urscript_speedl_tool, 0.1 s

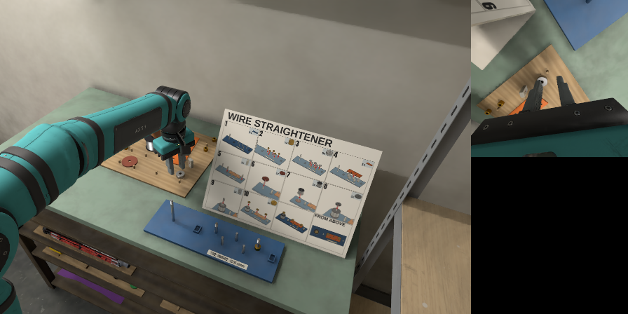R -134 689 709, 1 100 0, -73 0 -68, 29. Camera 763, 4 67 74, 100 -7 0

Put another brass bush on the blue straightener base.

speedl(in_tool([-0.076, -0.227, 0.010, -0.01, -0.01, 0.13]), a=5)
rq_move(188)
